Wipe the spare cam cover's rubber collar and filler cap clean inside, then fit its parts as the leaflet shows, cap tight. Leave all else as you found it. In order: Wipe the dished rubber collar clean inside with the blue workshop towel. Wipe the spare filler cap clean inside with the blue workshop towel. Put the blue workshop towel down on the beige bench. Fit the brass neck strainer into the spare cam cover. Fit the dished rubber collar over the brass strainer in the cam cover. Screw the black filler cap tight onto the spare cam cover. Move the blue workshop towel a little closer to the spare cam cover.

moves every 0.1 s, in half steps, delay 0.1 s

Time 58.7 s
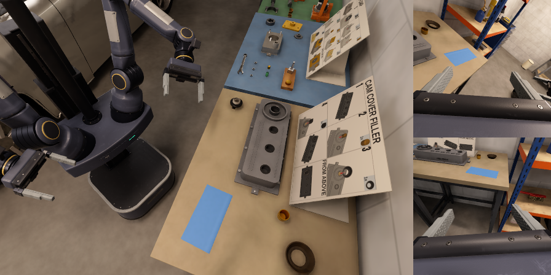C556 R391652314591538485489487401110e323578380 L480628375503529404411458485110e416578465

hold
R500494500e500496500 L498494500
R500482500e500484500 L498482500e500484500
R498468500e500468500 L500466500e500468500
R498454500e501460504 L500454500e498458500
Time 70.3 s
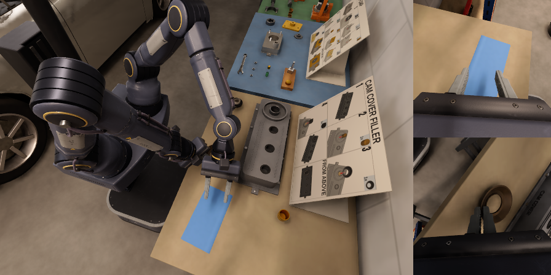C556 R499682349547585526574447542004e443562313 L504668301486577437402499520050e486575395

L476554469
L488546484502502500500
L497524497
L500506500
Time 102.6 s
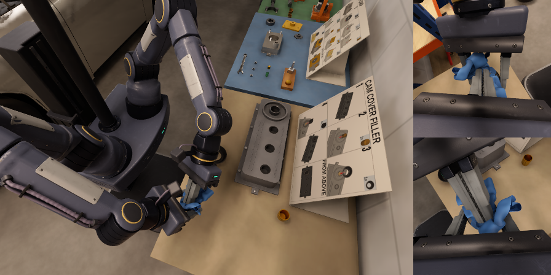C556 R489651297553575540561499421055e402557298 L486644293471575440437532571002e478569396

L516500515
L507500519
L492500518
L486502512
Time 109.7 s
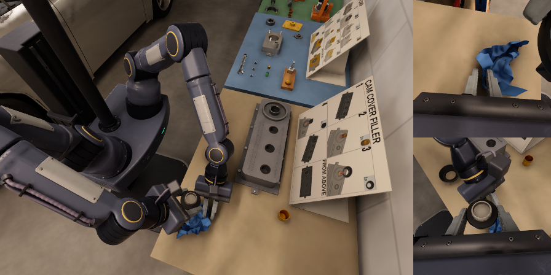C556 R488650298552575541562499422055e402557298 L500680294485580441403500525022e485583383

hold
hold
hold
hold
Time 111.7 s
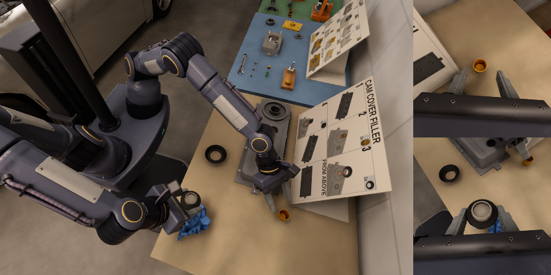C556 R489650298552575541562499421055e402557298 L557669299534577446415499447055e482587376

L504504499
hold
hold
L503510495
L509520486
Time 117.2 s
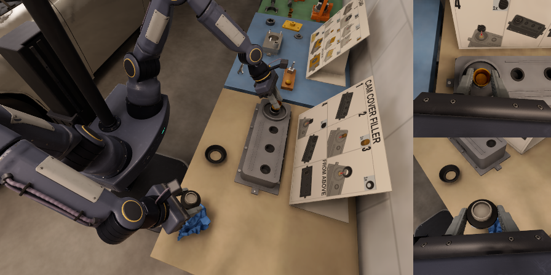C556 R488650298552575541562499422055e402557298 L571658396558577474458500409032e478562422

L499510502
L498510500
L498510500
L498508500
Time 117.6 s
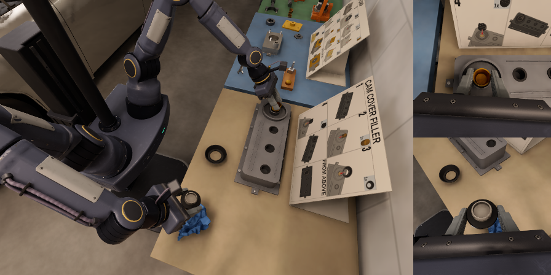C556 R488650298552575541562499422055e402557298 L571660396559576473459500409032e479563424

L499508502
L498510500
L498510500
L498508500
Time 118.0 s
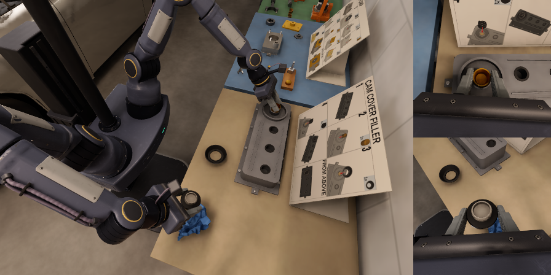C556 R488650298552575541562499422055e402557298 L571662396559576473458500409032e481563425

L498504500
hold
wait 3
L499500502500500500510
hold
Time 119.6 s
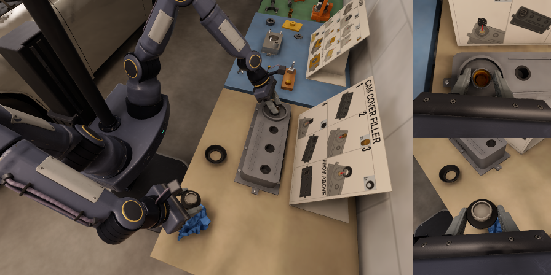C556 R489650298552575541562499422055e402557298 L571663396559576473458500409042e481564425

L457470485517534494500
L449490475523548492500
L446504472527552492500
L448510471527554492492
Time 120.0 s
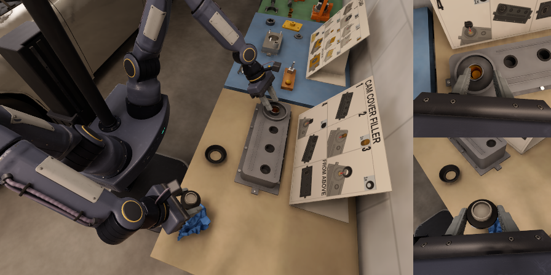C556 R488650298552575541562499422055e402557298 L563657394555578470440511421042e474559427

L447512469526554490500e495498524
L448512471524556488482
L448512471522556489500
L446512472522556489487
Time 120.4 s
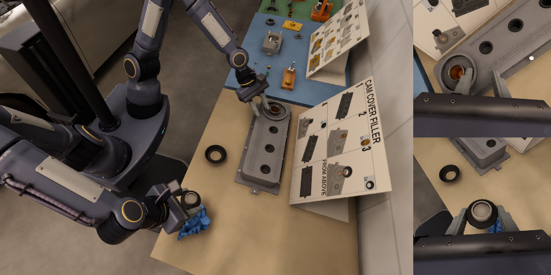C556 R488650298552575541562499422055e402557298 L552660387548580464417530453030e472559431

L442512471521556487500
L439512476520556487500
L433510477519556485500
L429510480517556486500
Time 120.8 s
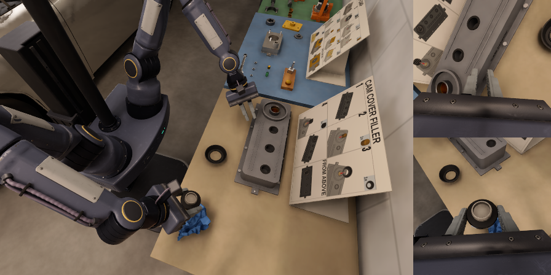C556 R488650298552575541562499422055e402557298 L540662381540582459409542496017e471558435

L425512479517556484500
L424512481515558484497
L421512480512558483500
L422510482512558483500
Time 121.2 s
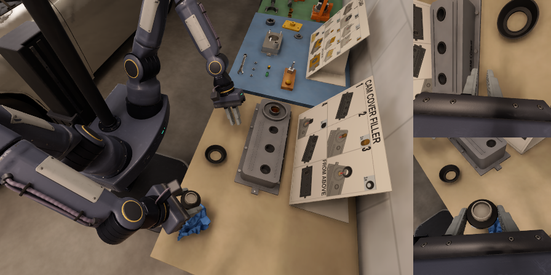C556 R488650298552575541562499422055e402557298 L525665376532583455422550538017e469558440

L424510481512556481500
L423514479510558481500
L427520478508556484500
L445526476507542486500
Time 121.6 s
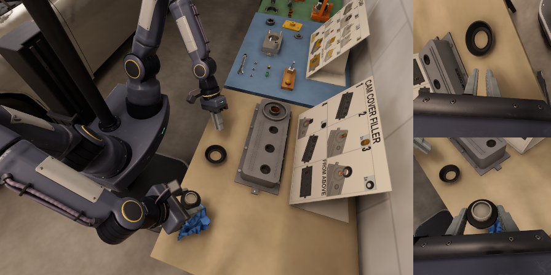C556 R488650298552575541562499422055e402557298 L509668372523584450453554569014e468558443

L472532476504524493500
L491526481501510498500
L498514492
hold
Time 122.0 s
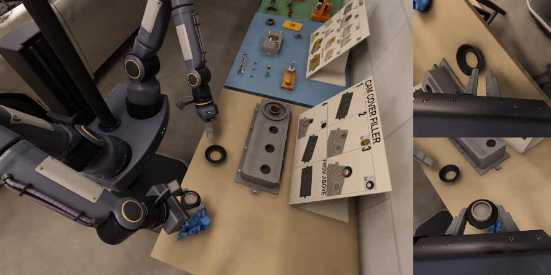C556 R489650298552575541562499421055e402557298 L502674367518584449472554579014e474560439

hold
hold
L505516488
L509534475
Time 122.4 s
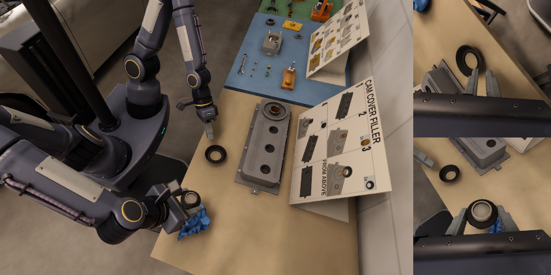C556 R488650298552575541562499422055e402557298 L502674367518584449472554579014e475561438

L508538473
L506530480
L504516489
hold
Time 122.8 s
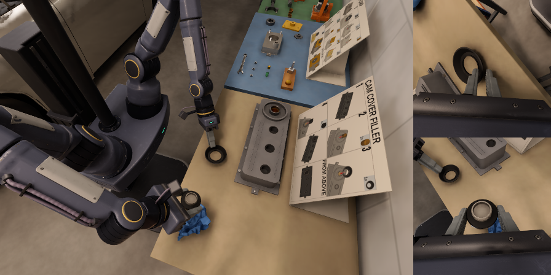C556 R489650298552575541562499422055e402557298 L504681362518584449472554579014e483565431

hold
L497498503500500500486
hold
hold
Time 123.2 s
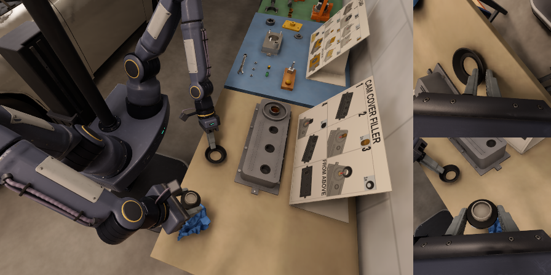C556 R488650298552575541562499422055e402557298 L504682361518584449472554579014e483565430

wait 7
L498502500
hold
hold
L500478502500498500500
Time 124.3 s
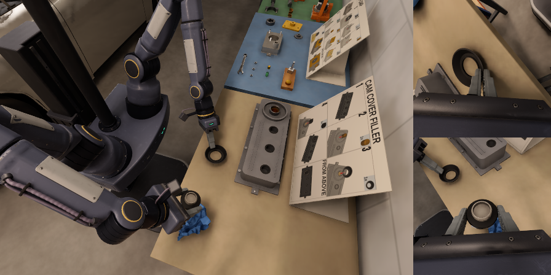C556 R488650298552575541562499422055e402557298 L504682361518584449472554579004e483565430

L505452505
L530434515500492498500
L558428527500484500500
L579434539500476500500
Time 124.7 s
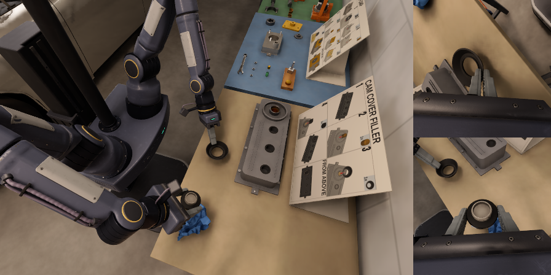C556 R488650298552575541562499422055e402557298 L507674363520584449470554578004e476561434

L591444544500474500500
L595460545500472500500
L598470549500472500500
L595480555500470500500
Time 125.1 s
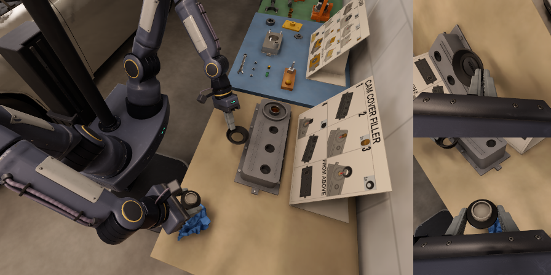C556 R488650298552575541562499422055e402557298 L525662371528584454456554572004e470558439

L596484566500466500500
L588486574502464500500
L583486579502462500500
L575488581502462500500e512506499
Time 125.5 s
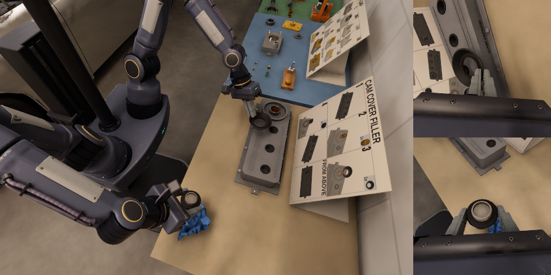C556 R489650298552575541562499422055e402557298 L545659385537584462440554559004e472559439

L570492578500464500500e516508498
L549504558500474500500e517510494
L526516533500486500500
L512514516502494500500
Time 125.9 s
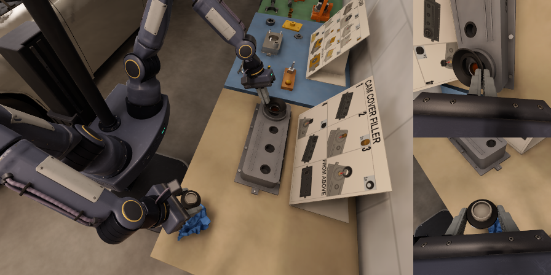C556 R489650298552575541562499421055e402557298 L559658400545585472427553543004e475561438

hold
L498498500
hold
hold
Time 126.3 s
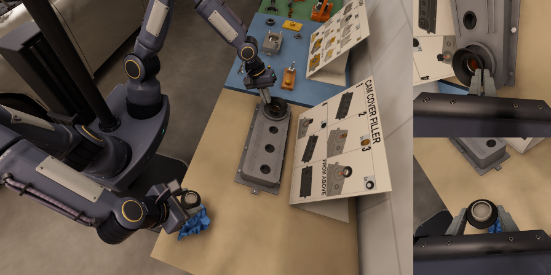C556 R489650298552575541562499422055e402557298 L561660402546585474426552542003e476561438

hold
hold
L498498499
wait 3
L498500500
L498504500498500499500
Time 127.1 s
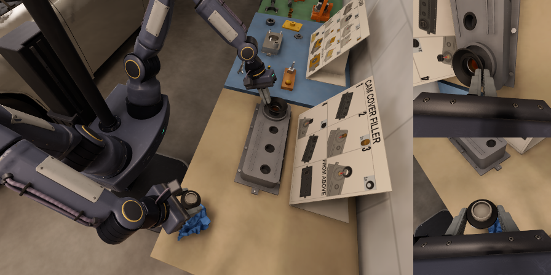C556 R489650298552575541562499422055e402557298 L561660401546585474426552542003e476561437

L498508500
L499508502
L498508500
L498510500
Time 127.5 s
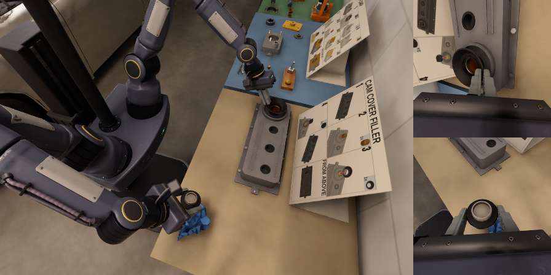C556 R489650298552575541562499422055e402557298 L561662401546585473426553541003e477562438

L498510500
L498510500
L498508500
L498508500
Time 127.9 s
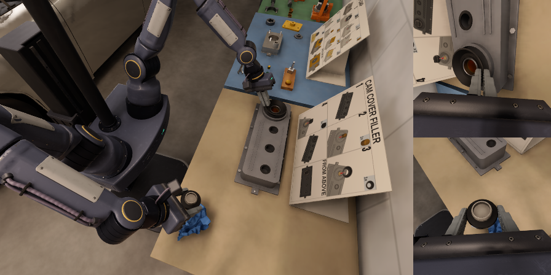C556 R489650298552575541562499422055e402557298 L561664401546585473426553541004e478563438

L498506500
hold
hold
hold
R502496508502488491500
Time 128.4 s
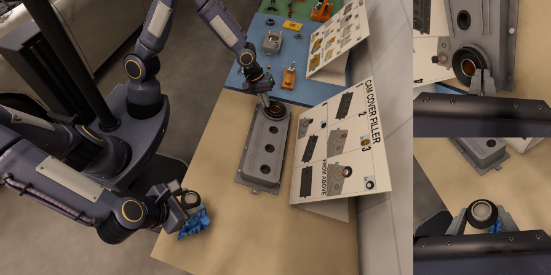C556 R489650298552575541562499422055e402557298 L561665401546585473426553541004e479563438

R508492515502476483500 L498498500500500500510
R511486522503462477500 L502496500
R515484529503454470500 L504494499
R516482531506450464500
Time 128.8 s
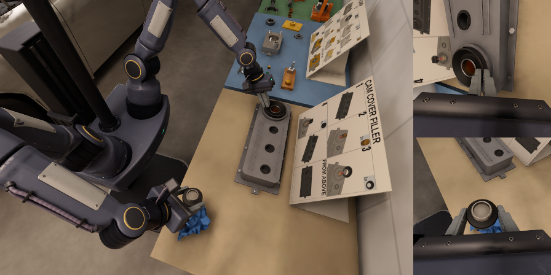C556 R490649301552569550573493432055e404558296 L561665401546585473426553541004e479563437

R516482533505448462500
R516482531505450462500
R516480533507450459500 L498496500
R516480533508454457500 L489480505498500500500
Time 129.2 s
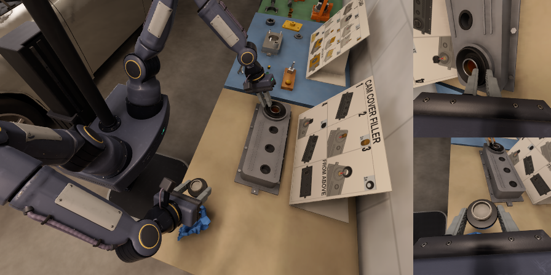C556 R494645307546554571589473462055e412563288 L562664401546585473426553541014e479563437

R517480535509456453500 L472462505497502503513
R514478534511460450500 L448446490492508516500
R514478532511464450500 L427440468485514532528
R512478534513466450500 L417440452480518544500
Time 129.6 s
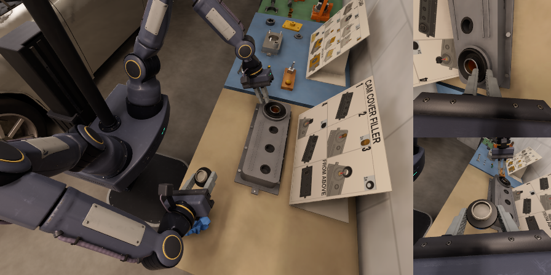C556 R498641314535534587583445488055e419570279 L556658400541586470424551541014e473560441

R511478536514468447500 L410442443477522549540
R509478537518470444500 L411442437475524551530
R504478536520474446500 L412442435475524551528
R503478536522478445500 L417444427476524553500
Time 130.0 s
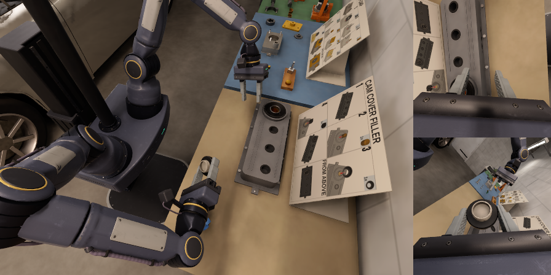C556 R500637321522514597558418498055e427579272 L539646389507588452417532546055e469559444

R503476536523480443500 L420444423474524556507
R503476536523482443500 L430448414474524554500
R503478536524486445500 L441452409475524551500
R500478535526488446500 L453456400475524551500
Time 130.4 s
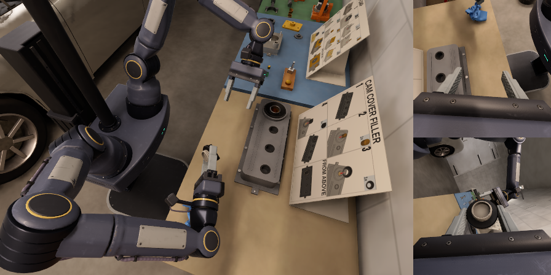C556 R501632329508491599522403489055e434590267 L523634373467573440418509556075e477562441

R501478531527490450500 L466462399477520549500
R500482527523494459500 L470468398478518544500
R500488518516496472500 L469474407481516540500
R498494511506498484500 L469486429486512526500
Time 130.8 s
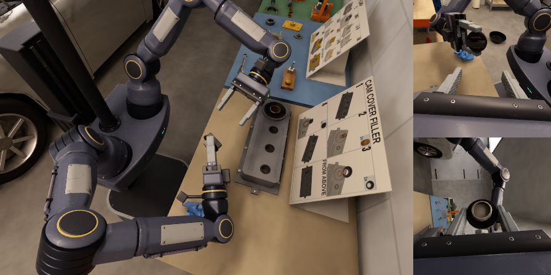C556 R502628335494472596488405471055e441602264 L515626352437546438427493568075e491572430

L470496454491506514500
R496498501500500500500 L481500480
hold
hold
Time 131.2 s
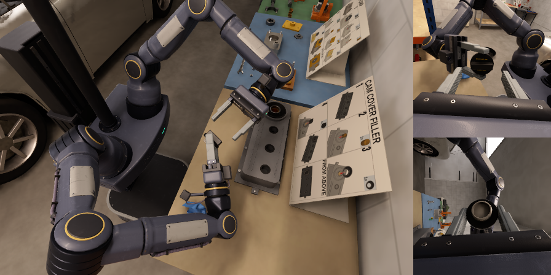C556 R502628336491469595482407468055e443604264 L510625341428533439433488573075e496577424

hold
hold
R499498502
L499500502
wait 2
L499498502
hold
L496500501
L486504491500502500500
L475508479502502501500
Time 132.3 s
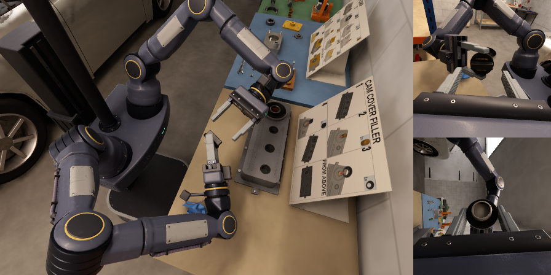C556 R502628336491469595482407468055e443604264 L510625341428533439432488573075e496577424

L467510475
L465512475
L471510480500500500500
L478508485
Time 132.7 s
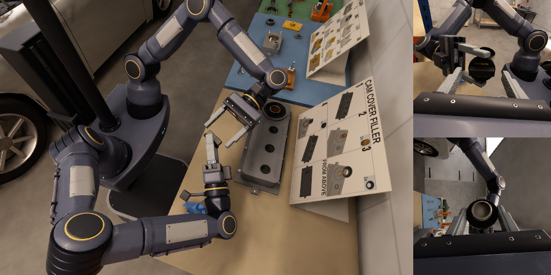C556 R502628336491469595482407468055e443604264 L504627336427533440433487573075e496576422

L488504493
hold
L499498502
L499498502500500500460
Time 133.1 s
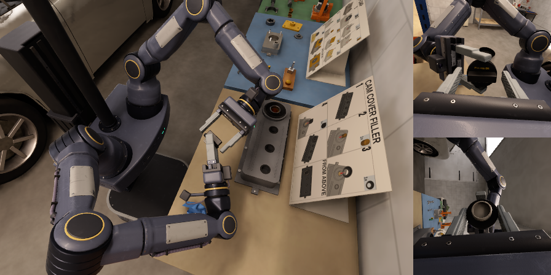C556 R502628336491469595482407468055e443604264 L501629333427533440433487573075e495576421

L499498502500500500460
L499498502500500500460
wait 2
L499498502500500500460
L499498502500500500490
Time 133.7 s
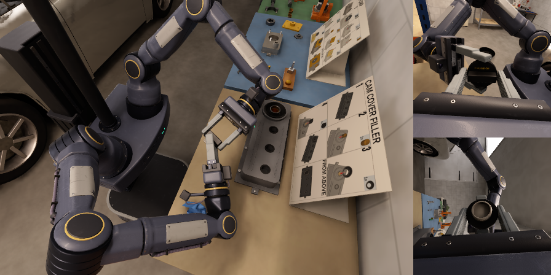C556 R502627336491469595482407468055e443604264 L501629333427533440433487573056e495576421

L499500502500500500490
L499500502500500500490
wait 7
R498498500500500500523
hold
hold
hold
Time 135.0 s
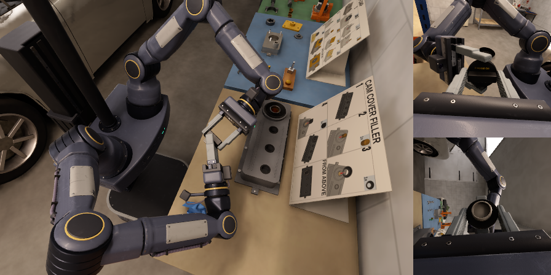C556 R502627336491469595482407468061e443604264 L501629334427533440433486573055e495576421

hold
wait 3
R498500500
R494508483
R488516460 L501498504502500500500
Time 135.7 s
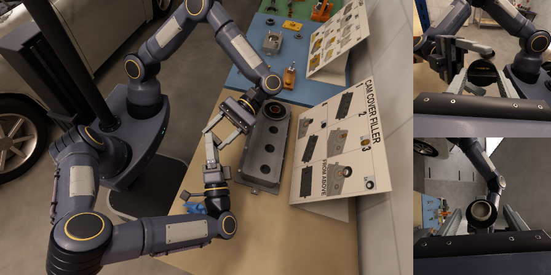C556 R502628336491469595482407468078e443604264 L501629334427533440433486573055e495576421

R485524438496504501500 L519500512509494496500
R485528430491508504500 L545502524520484491500
R493526446478520511500 L574502542532474488500
R504520472467532518500 L593504554541470484500
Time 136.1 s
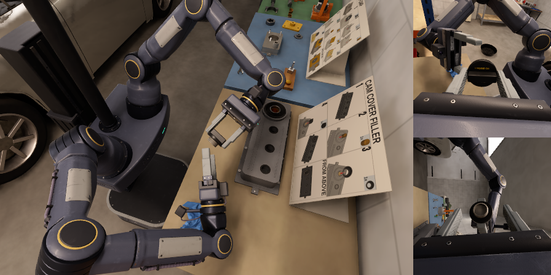C556 R500632324494472596483406471078e438605261 L506629336431540439429483569055e494575422

R511514493462538521500 L600506558545468483500
R513512495462540523500 L603508560545466481500
R513512495460540524500 L604512566545464481500
R511512495460538522500 L599516571547464481500
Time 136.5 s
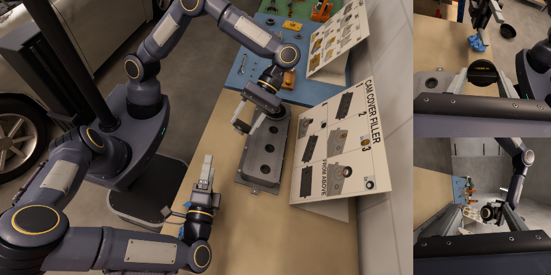C556 R502636320522498597494400500078e426589264 L527631348452566442413474543055e491572422

R509512496460538522500 L595524578547464483500
R510512491460540524500 L592530585547466483500
R508512490460540524500 L581540588543468483500
R508512490458540522500 L574546593543468482500
